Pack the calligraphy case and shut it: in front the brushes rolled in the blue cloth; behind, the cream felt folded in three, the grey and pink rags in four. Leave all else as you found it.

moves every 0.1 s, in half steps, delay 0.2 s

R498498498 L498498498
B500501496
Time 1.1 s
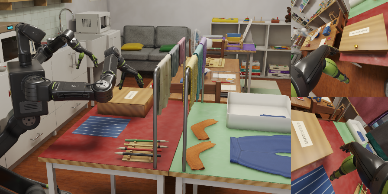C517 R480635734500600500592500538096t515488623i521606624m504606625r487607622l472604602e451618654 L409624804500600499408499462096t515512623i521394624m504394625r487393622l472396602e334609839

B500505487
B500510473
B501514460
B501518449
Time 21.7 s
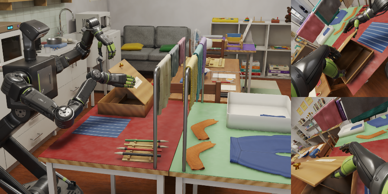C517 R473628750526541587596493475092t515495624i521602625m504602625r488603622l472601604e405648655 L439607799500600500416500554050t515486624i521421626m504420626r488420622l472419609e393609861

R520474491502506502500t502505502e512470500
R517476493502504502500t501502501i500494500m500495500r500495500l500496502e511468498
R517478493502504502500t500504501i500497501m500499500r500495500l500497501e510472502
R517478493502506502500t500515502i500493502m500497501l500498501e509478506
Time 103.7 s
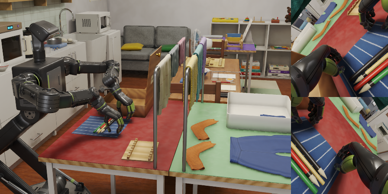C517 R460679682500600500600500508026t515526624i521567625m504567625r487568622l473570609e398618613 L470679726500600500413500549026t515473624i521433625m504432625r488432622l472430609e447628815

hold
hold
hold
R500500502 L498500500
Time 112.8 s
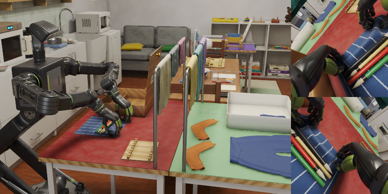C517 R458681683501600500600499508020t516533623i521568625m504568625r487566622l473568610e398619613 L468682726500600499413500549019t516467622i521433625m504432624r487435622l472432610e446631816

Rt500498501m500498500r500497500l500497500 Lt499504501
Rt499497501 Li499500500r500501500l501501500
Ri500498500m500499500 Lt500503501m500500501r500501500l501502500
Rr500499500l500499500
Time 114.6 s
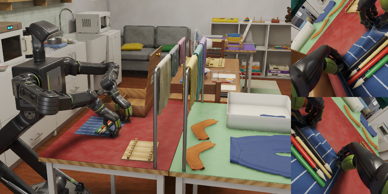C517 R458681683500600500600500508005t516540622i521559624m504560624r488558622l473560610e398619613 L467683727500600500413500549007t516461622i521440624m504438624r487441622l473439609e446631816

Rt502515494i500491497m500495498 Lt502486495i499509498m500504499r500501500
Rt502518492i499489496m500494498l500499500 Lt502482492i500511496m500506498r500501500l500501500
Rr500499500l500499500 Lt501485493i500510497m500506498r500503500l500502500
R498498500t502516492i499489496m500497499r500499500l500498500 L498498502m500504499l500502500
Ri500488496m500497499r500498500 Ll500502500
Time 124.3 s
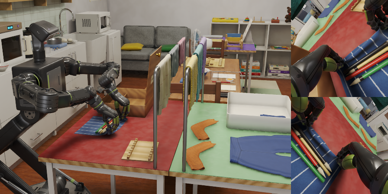C517 R457677683500600500600500508000t515547621i521558625m504554624r488551622l472553610e397617613 L466679726498600501408498538000t514460625i522449626m504450625r487453621l472451609e448630812

hold
hold
hold
hold
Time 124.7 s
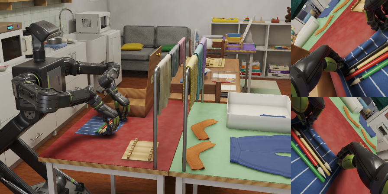C517 R457677683500600500600500508000t515547621i521558625m504554624r488551622l472553610e397617613 L466679726498600501408498538000t514460625i522449626m504450625r487453621l472451609e448630812

hold
hold
hold
hold
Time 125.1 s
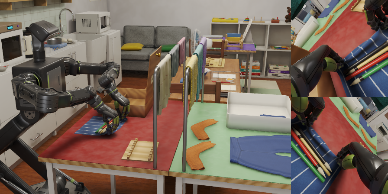C517 R457677683500600500600500508000t515547621i521558625m504554624r488551622l472553610e397617613 L466679726498600501408498538000t514460625i522449626m504450625r487453621l472451609e448630812

hold
hold
hold
R496494501t503517492i499485494 L496494501t502485495i498509497
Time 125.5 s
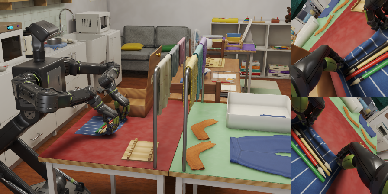C517 R457677683500600500600500508000t515547621i521558625m504554624r488551622l472553610e397617613 L466679726498600501408498538000t514460625i522449626m504450625r487453621l472451609e448630812

R492490501t502514493i499486495m500496498 L495490503498500500500t503480493i498512495m501504498
R490488500t502513495i499487496 L493484505498500498500t503480492
R488486502t502511495i499488496m501496499 L489482504498500498500t503480492
R486486502r500499500l500499500 L487486504
R483488503t502511496 L485488506
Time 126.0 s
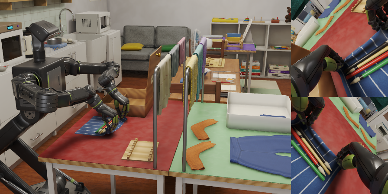C517 R455675683500600500600500508000t515546622i521557626m504554624r488551622l472553610e397616612 L465676727499600500408499539000t515459625i523449626m504450625r487453621l472451609e448629813

R481492505i499489496 L483490505500500498500
R479492505 L481492505
R477494504l500499500 L479496507
R479496505m500496498r500499500 L479496507
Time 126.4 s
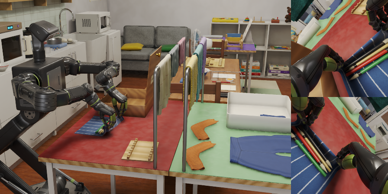C517 R451673684500600500600500508000t516546622i522558626m505554625r488550622l472553610e396615611 L462674728500600500408500538000t515458625i523449626m504450625r487453621l472451609e447629814

R479498507 L479498505
R479498505t501510496 L479498505
R479500505 L479500505
R481502505 L479504505
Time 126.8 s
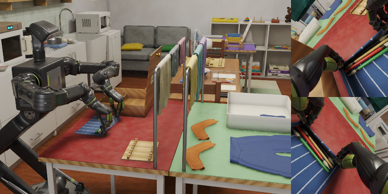C517 R447673685500600500600500508000t515546622i522558626m504554625r488550622l472552610e395615611 L458674729500600500408500538000t515458625i523449626m504450625r487453621l472451609e447629814

R481504505 L483506505
R483506503 L485504504
R488504502 L489502502e501496504
R493502503 L492502501
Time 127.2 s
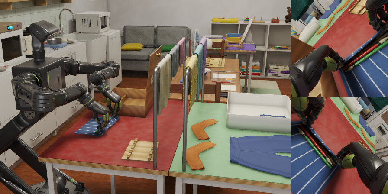C517 R443674686500600500600500508000t515546622i522558626m504554625r488549622l472552610e394616611 L454675730500600500408500538000t514458625i523449626m504450625r487453621l472451609e447630814

hold
R498498502 L496500501
hold
hold
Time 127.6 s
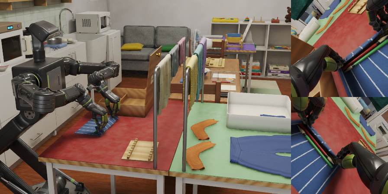C517 R442675686500600500600500508000t515546622i522558626m504554625r488549622l473552610e394617611 L453676730500600500408500538000t514458624i523449626m504450625r487453621l472451609e447630814

hold
hold
hold
hold
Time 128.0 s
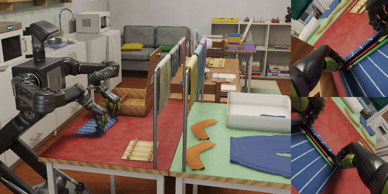C517 R442674686500600500600500508000t515546622i522558626m504554625r488549622l472552610e394617611 L453676730500600500408500539000t514458624i523449626m504449625r487453621l472451609e447630814

hold
hold
hold
hold
hold
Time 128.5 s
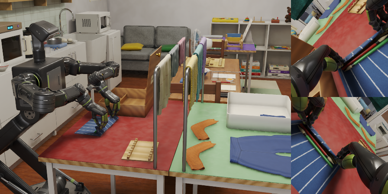C517 R442674686500600500600500508000t515546622i522558626m504554625r488549622l472552610e394617611 L453676730500600500408500539000t514458624i523449626m504449625r487453621l472451609e447630814

hold
hold
hold
hold
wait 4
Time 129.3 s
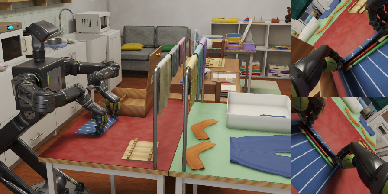C517 R442674686500600500600500508000t515546622i522558626m504554625r488549622l472552610e394617611 L453676730500600500408500539000t514458624i523449626m504449625r487453621l472451609e447630814

hold
hold
hold
hold
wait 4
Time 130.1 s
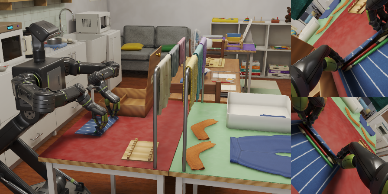C517 R442674686500600500600500508000t515546622i522558626m504554625r488549622l472552610e394617611 L453676730500600500408500539000t514458624i523449626m504449625r487453621l472451609e447630814

R498498500
hold
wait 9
R496500501 L496500501
R491500503500502500500 L493500503
